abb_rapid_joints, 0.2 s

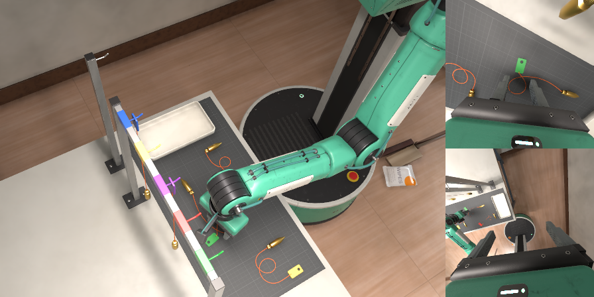R joints 117 25 -99 82 -66 97 -125, 629 -112 531, 0 0 -100, 0 -100 0, 110. L joints 22 12 1 83 12 -104 18, 606 356 39, 2 0 -100, 35 -94 1, 44. Torso joints 767. Camera 831 674 1123, -26 -41 -87, -91 42 7
T_ROB_R: MoveAbsJ [117.2,25.5,-98.9,81.6,-66.3,96.6,-124.5], vmax, fine, tool0;
T_ROB_R: g_MoveTo 110.0;
T_ROB_L: MoveAbsJ [22.2,12.4,0.8,82.8,11.8,-104.2,18.1], vmax, fine, tool0;
T_ROB_L: g_MoveTo 43.5;
Set_torso [766.9];

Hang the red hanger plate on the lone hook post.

T_ROB_L: MoveAbsJ [15.7,10.2,1.8,92.8,10.0,-107.7,23.7], vmax, fine, tool0;
